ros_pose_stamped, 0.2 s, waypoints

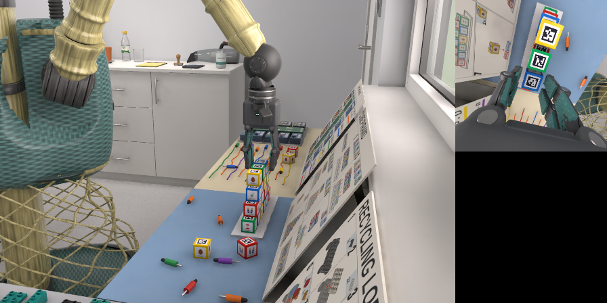R 503 -621 827, 1 -1 -100, -84 54 -1, 44. Base. Camera 111 -1583 1168, 29 91 -29, 95 -30 0
pose: {position: {x: 0.5029, y: -0.6207, z: 0.8266}, orientation: {x: -0.482, y: 0.876, z: -0.006, w: 0.000}}
gripper: {position: 0.0444}
base: {forward: 0.0000, left: 0.0000, turn_left: 0.000}

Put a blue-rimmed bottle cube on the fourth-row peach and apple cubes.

pose: {position: {x: 0.5030, y: -0.6210, z: 0.8307}, orientation: {x: -0.482, y: 0.876, z: -0.005, w: 0.000}}
base: {forward: 0.0001, left: 0.0001, turn_left: 0.000}
